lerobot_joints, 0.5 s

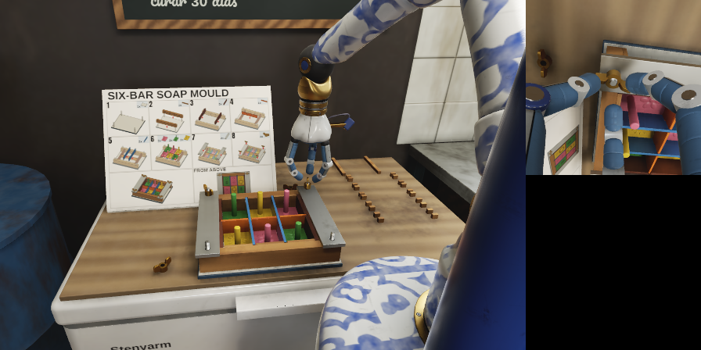R joints 14 38 36 100 -28 51 -123, 524 103 964, 0 0 -100, -93 38 0, 27, tips 0 -22 147, 18 11 147, -18 11 147. Torso joints 585. Base. Camera -184 301 1336, 88 -11 -46, -12 -99 1
{"j1.pos": 14.3, "j2.pos": 38.0, "j3.pos": 36.5, "j4.pos": 100.1, "j5.pos": -28.2, "j6.pos": 51.3, "j7.pos": -123.4, "grip.pos": 19, "thumb_x.pos": 0.0, "thumb_y.pos": -21.5, "thumb_z.pos": 146.6, "index_x.pos": 18.4, "index_y.pos": 10.5, "index_z.pos": 147.0, "middle_x.pos": -18.5, "middle_y.pos": 10.8, "middle_z.pos": 146.8, "t1.pos": 584.8, "forward.pos": 0.0, "left.pos": 0.0, "turn_left.pos": 0.0}

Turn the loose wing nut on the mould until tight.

{"j1.pos": 19.6, "j2.pos": 42.3, "j3.pos": 44.5, "j4.pos": 100.9, "j5.pos": -36.9, "j6.pos": 52.3, "j7.pos": -157.1, "grip.pos": 14, "thumb_x.pos": 0.0, "thumb_y.pos": -17.5, "thumb_z.pos": 146.6, "index_x.pos": 14.4, "index_y.pos": 8.0, "index_z.pos": 147.0, "middle_x.pos": -14.5, "middle_y.pos": 8.3, "middle_z.pos": 146.8, "t1.pos": 584.9, "forward.pos": 0.0, "left.pos": 0.0, "turn_left.pos": 0.0}
